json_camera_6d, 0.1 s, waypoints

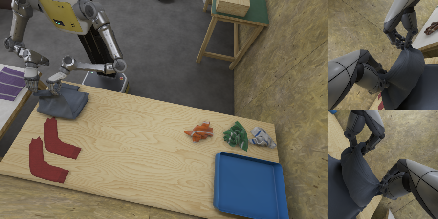R -886 -135 1061, -17 89 42, 41 45 -79, 0, tips 19 54 130, 20 67 136, 6 57 137, -11 53 131. L -752 -117 1063, -17 89 42, 52 -28 81, 0, tips 16 -38 134, 26 -55 136, 5 -54 137, -11 -51 132. Base. Camera 1150, 8 -42 -90
{"right": {"position": [-0.886, -0.135, 1.061], "rotation": [0.896, -0.038, 0.443, 0.410, 0.455, -0.790], "gripper": 0.000, "thumb": [0.019, 0.054, 0.130], "index": [0.020, 0.067, 0.136], "middle": [0.006, 0.057, 0.137], "ring": [-0.011, 0.053, 0.131]}, "left": {"position": [-0.752, -0.117, 1.063], "rotation": [-0.837, -0.359, 0.414, 0.520, -0.283, 0.806], "gripper": 0.000, "thumb": [0.016, -0.038, 0.134], "index": [0.026, -0.055, 0.136], "middle": [0.005, -0.054, 0.137], "ring": [-0.011, -0.051, 0.132]}, "base": [0.000, 0.000, 0.000]}

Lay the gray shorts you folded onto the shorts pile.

{"right": {"position": [-0.881, -0.158, 1.101], "rotation": [0.889, -0.007, 0.459, 0.423, 0.399, -0.813], "gripper": 0.000, "thumb": [0.022, 0.083, 0.111], "index": [0.022, 0.039, 0.123], "middle": [0.005, 0.039, 0.127], "ring": [-0.011, 0.053, 0.131]}, "left": {"position": [-0.747, -0.139, 1.102], "rotation": [-0.843, -0.331, 0.425, 0.508, -0.226, 0.831], "gripper": 0.000, "thumb": [0.022, -0.084, 0.109], "index": [0.018, -0.028, 0.122], "middle": [0.005, -0.037, 0.127], "ring": [-0.011, -0.051, 0.132]}, "base": [0.000, 0.000, 0.000]}
